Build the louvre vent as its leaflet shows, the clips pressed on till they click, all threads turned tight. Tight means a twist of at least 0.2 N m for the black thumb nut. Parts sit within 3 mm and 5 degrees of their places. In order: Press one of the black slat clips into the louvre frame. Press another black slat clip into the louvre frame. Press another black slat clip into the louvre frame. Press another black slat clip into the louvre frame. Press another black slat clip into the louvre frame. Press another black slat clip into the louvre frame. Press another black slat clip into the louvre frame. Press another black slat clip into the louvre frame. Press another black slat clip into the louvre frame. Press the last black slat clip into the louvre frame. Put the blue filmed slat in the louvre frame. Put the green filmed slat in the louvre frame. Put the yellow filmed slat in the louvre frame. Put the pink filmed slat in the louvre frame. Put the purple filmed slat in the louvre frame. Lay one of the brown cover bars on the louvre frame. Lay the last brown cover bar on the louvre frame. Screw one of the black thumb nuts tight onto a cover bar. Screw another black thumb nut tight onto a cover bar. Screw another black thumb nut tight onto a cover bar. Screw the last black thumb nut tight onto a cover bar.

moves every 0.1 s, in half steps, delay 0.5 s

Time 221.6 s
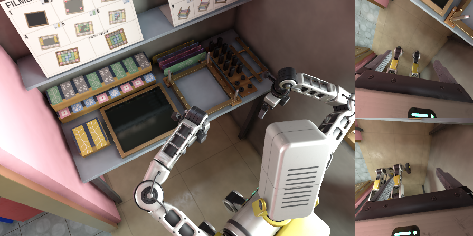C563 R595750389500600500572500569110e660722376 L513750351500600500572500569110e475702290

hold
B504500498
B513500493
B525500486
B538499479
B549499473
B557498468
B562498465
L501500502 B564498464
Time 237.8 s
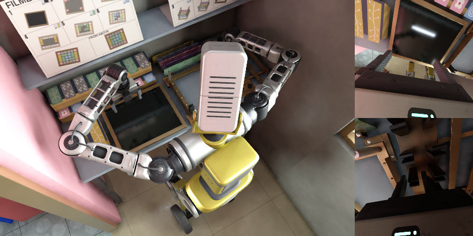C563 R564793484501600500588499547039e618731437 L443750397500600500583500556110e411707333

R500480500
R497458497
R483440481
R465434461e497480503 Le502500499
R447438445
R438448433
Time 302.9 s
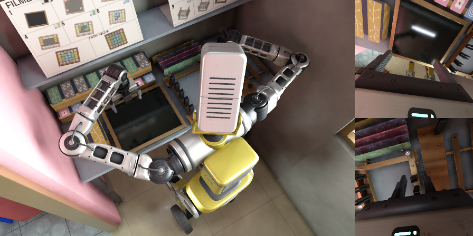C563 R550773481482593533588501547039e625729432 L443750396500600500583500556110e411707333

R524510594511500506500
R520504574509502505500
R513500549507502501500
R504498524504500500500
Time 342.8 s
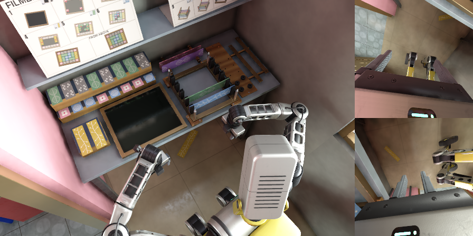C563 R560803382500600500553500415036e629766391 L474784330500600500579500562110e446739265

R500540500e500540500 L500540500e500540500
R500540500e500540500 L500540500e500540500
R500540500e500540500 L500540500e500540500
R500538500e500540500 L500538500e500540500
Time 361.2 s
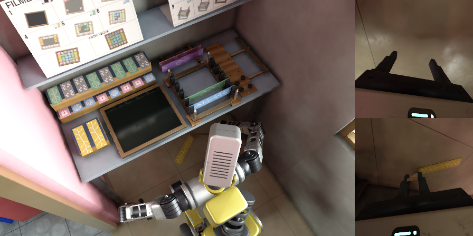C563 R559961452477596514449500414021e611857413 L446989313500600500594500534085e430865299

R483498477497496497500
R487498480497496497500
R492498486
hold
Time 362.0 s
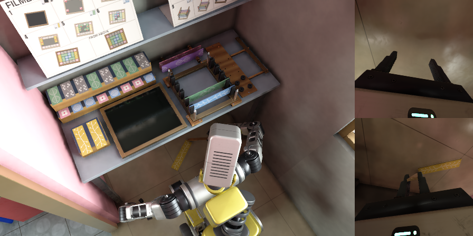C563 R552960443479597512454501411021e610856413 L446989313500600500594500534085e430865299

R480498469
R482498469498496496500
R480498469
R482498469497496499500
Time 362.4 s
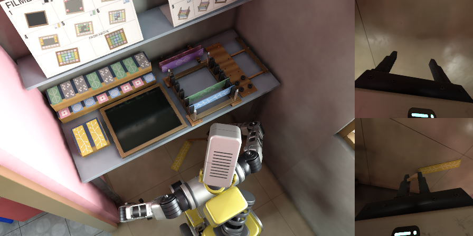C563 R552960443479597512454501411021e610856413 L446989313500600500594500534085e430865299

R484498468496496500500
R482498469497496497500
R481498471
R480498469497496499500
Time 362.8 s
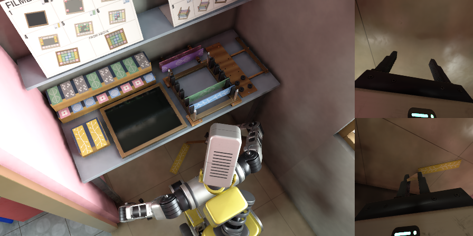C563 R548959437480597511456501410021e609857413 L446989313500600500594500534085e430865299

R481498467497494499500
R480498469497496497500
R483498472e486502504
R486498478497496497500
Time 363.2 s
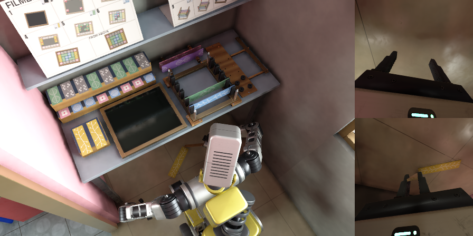C563 R544958431481598510458501409021e609858413 L446989313500600500594500534085e430865299

R498490501
R510476522
R512448538497500499500
R508426538498500496500
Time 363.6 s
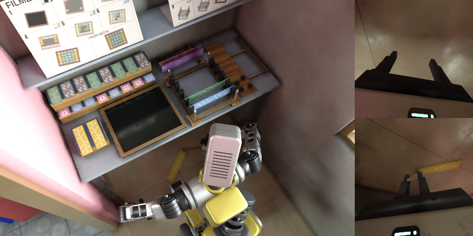C563 R541958425482598509460501409021e607859412 L446989313500600500594500534085e430865299

R505432531
R504454520499500498500
R502476510
hold
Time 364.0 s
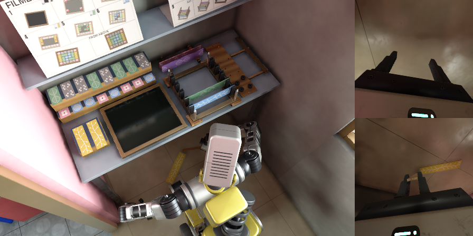C563 R540956425483598507461500408021e606858414 L446989313500600500594500534085e430865299

hold
hold
B499500498
B499500491
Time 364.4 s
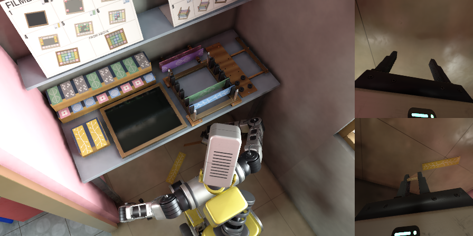C563 R542942431485599506461500408021e610850417 L446989313500600500594500534085e430865299

B500500481
B500500470
B500500460
R503500501 L501500502 B500500450
R503500501500502500500 B500500442
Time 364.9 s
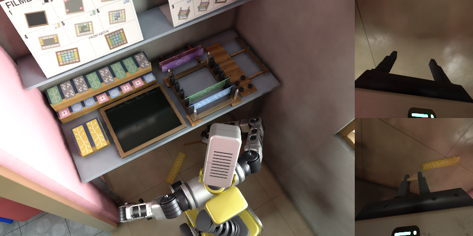C563 R542942431485599506461500408021e610850416 L446989313500600500594500534085e430865299

B500500436
B500500430
B500500425
B500500421
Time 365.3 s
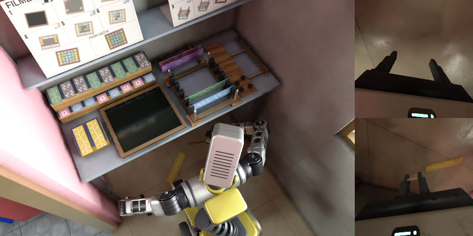C563 R551942431486599507454500411021e619850411 L446989321500600500597500526085e429865309

L501500502 B500500419
B500500419
B500500420
B500500421
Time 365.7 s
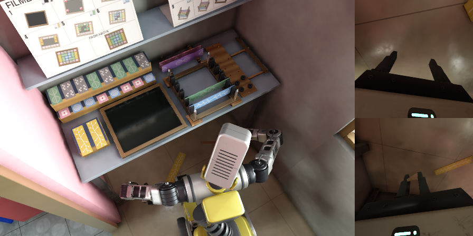C563 R573942427487599510437500422021e635850395 L449989339500600500600500508085e430865330

B500500424
B500500429
B500500436
B500500443
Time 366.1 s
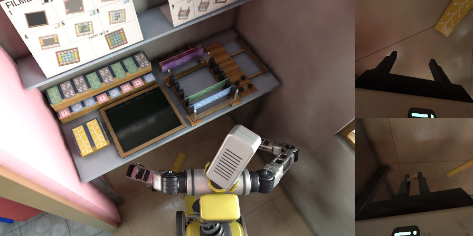C563 R599942417490599512421500439021e651850371 L457989361500600500599500484085e437865357

L497500499 B500500451
B500500460
B500500469
R498500501 B500500479
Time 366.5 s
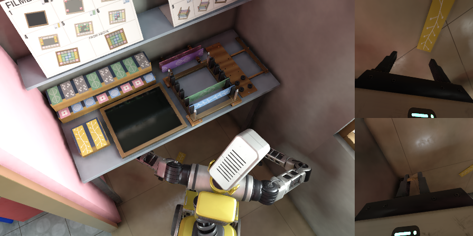C563 R618942404493599514410500456021e661850345 L468989378500600500593500464085e449865380

B500500490
L499500498
hold
hold
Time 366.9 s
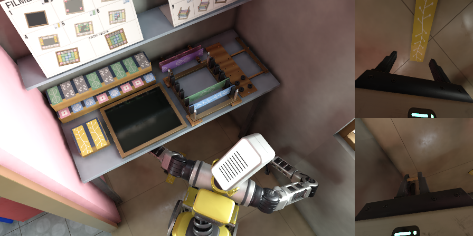C563 R632942390495599515404500473021e664850327 L480989390500600500586500448085e459865393

hold
L502516499500496500493
L503534497500490500500
L508548494500486500500
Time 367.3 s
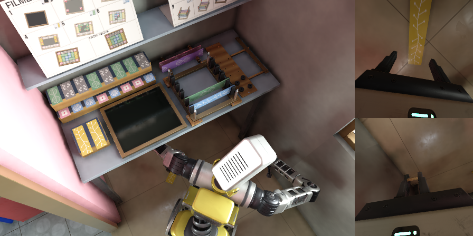C563 R635942386496599515403500477021e664850323 L483989392500600500584500445085e462865397

L507556495500484500500
L507558495500486500500
L504554494500488500500
L503544497
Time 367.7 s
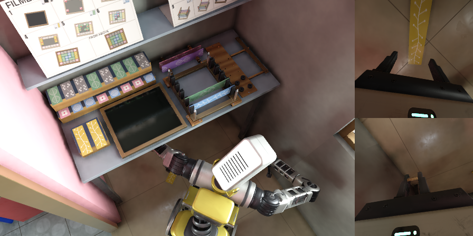C563 R635942386496599515403500477021e664850323 L483990392500600500584500446078e463866396

L501536497501496502500
L497530499
L503522501
L505510507502500499500
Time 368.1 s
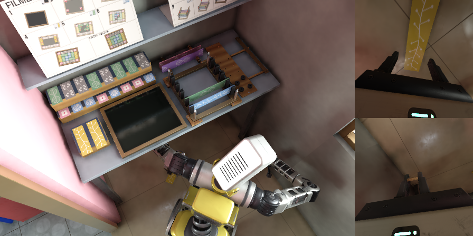C563 R635942386496599515403500477021e664850323 L484999391500600500589500454078e472876391

L507508506
hold
hold
L505506507
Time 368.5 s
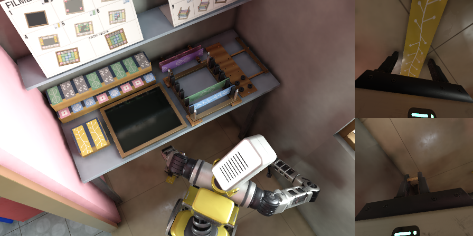C563 R635942386496599515403500477021e664850323 L484999389500600499591500459078e485883386

L505504507502500499460
L507504506502500499460
L507504506502500499460
L503504497500500500490
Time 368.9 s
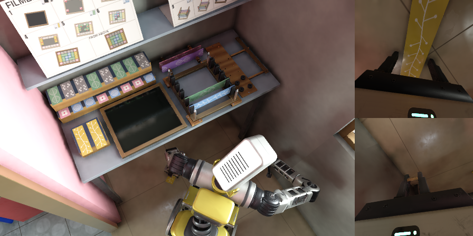C563 R635942386496599515403499476021e664850323 L484999390500600499591500459078e488884385

L503504497500500500490
L503504497500500500490
hold
hold
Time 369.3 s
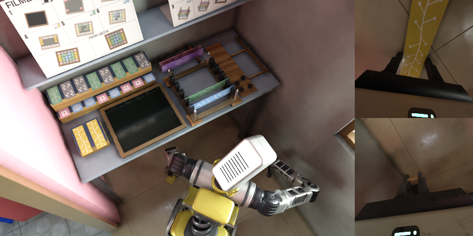C563 R635942386496599515403500477021e664850323 L484999391500600500591500459058e487884386

hold
L503504497
hold
hold
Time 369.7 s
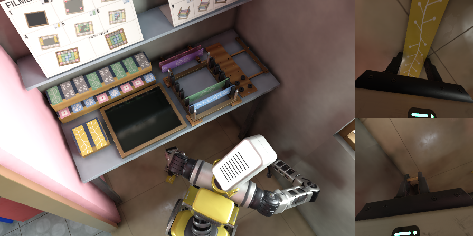C563 R635942386496599515403500477021e664850323 L484999391500600500591500459057e487884386

L497496488
L500486491
L499476503
L503468507
L502458504
L502450504
L502448504
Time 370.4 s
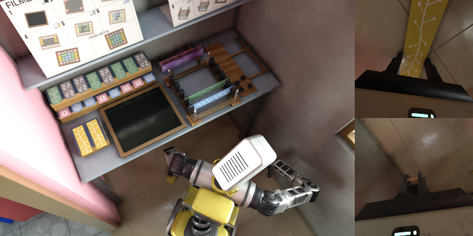C563 R635942386496599515403500477021e664850323 L484999389500600500591500459057e485883386

L501448502
L501448502
L500452500
L499458498
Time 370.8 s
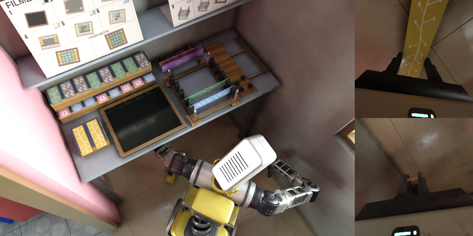C563 R635942386496599515403500477021e664850323 L484999390499600500591500459057e473878389

L500470500
L501486502
hold
hold
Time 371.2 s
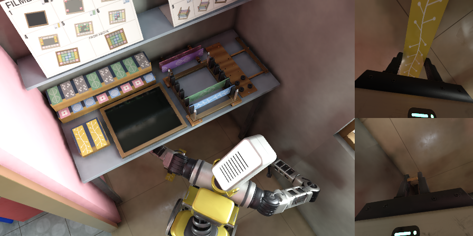C563 R635942386496599515403500477021e664850323 L485992391500600500591500459057e462869392

hold
L499500498502500499500
B500500502
B500500509
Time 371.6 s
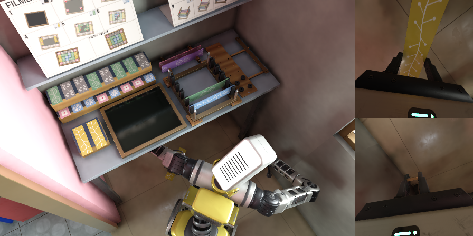C563 R635942386496599515403500477021e664850323 L485986391500600500591500459057e457864393

B500500518
B500500529
B500500539
R498500501 B500500549
B500500557
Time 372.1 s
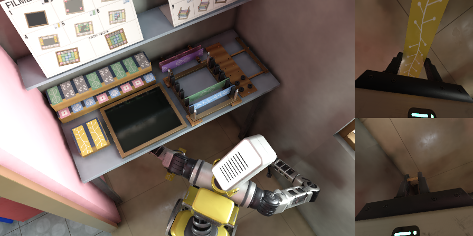C563 R635942386496599515403500476021e664850323 L485986390500600500591500459057e457865393

B500500564
B500500570
R499500503 L499498498 B500500575
B500500578
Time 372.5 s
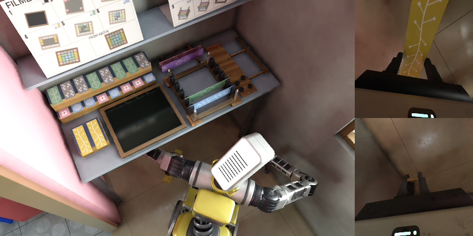C563 R630942392495599515405500470021e663850332 L480986386500600500594500465057e451865386

L498500501 B500500580
B500500582
L500500500 B500500581
B500500579
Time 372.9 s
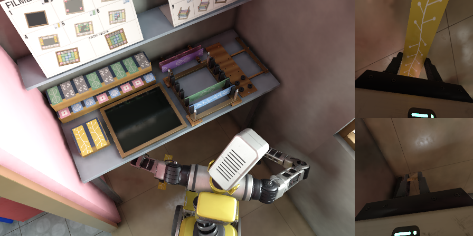C563 R613942408492599513412500452021e658850354 L467986372500600500599500484057e440865367

B500500575
B500500571
B500500565
R502498499 B500500558
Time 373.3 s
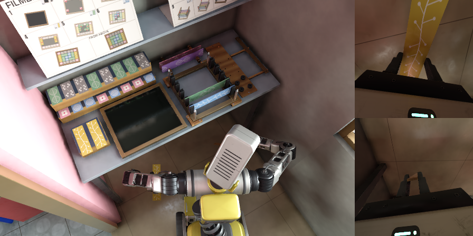C563 R589942422489599511426500432021e645850381 L456986352500600500600500508057e430864341

B500500549
B500500540
L499498503 B500500531
R500500500 B500500521
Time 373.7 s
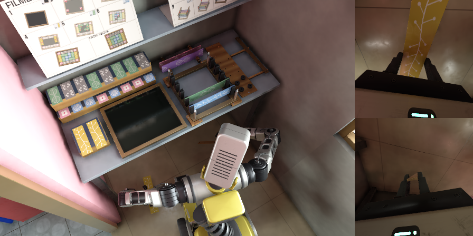C563 R564942429487599508444500417021e628850402 L450986331500600500595500530057e428864315

B500500510
R502500499 L501500502 B495500502
B484500500
B470500500
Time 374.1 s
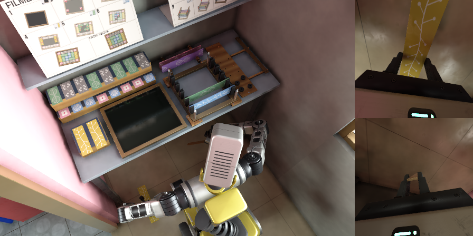C563 R548942431486599507456500410021e614850414 L448986318500600500590500543057e429864297

B457500500
B447500500
B440500500
B437500501
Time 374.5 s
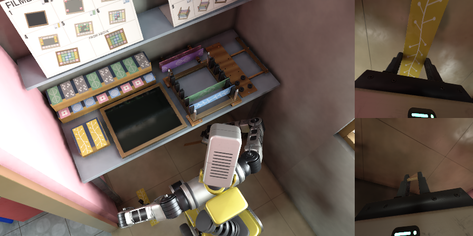C563 R542942431486599506460500408021e611850416 L448986313500600500588500548057e430864293

B439500501
B445500500
B453500500
B464500500
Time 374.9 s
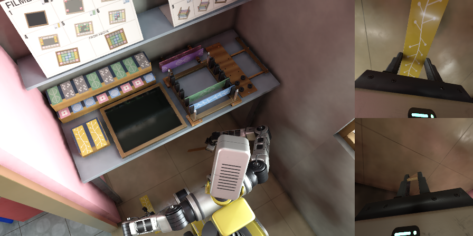C563 R549942419486599506460500408021e619850401 L455986301500600500588500548057e438865278

B478500500
B492500500
hold
hold
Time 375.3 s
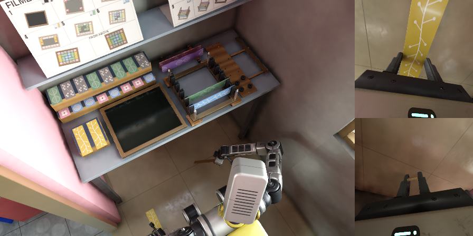C563 R562942393485599506460500408021e631850378 L469986275500600500588500548057e450865255

hold
hold
R500496500 L500496500
R505480502502498504500 L499480507
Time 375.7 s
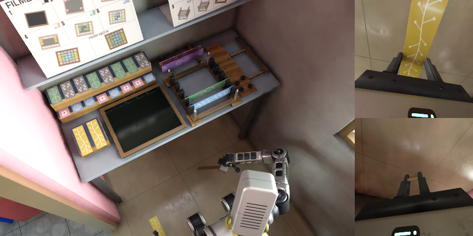C563 R567942383485599506460500408021e636850369 L474986266500600500588500548057e455865245

R509458505503494507500 L495462513500502500500
R515430509504492509500 L494450520500504500500
R519410509504490514500 L493446518500504500500
R522398510505488515500 L494444520500504500500
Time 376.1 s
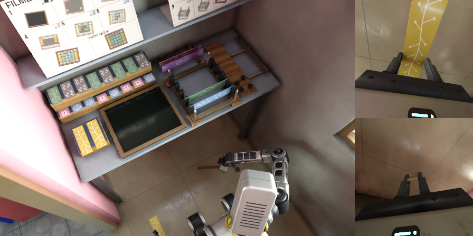C563 R567942384485599506460500408021e636850369 L474986266500600500588500548057e455865246

R521394508505486515500 L494444520500504500500
R521392508505486515500 L494444522502504499500
R522392506505488515500 L494442522502504499500
R521390504505488515500 L493442523
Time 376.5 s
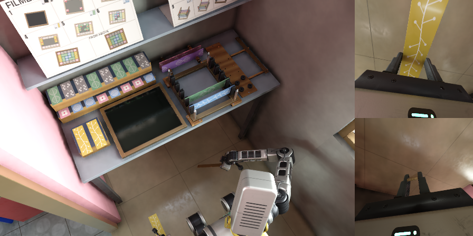C563 R570931385480598507465500406021e642845369 L473978269500600500589500546057e452860245

R521390504503488516500 L492444521500504500500
R521388502503488516500 L494444520e487464495
R517386499504488518500 L494442522500504500500
R514382496504488518500 L494442522
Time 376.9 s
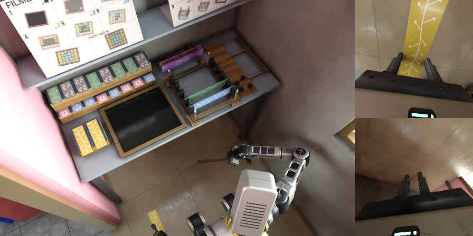C563 R574908386468594508474500403021e656834364 L472966273500600500590500544057e448852242

R511380495502488519500 L495444519501504502500
R510376493503488521500 L495444519501504502500
R507374490501488522500 L496442521500504500500
R504370489502490523500 L498442521
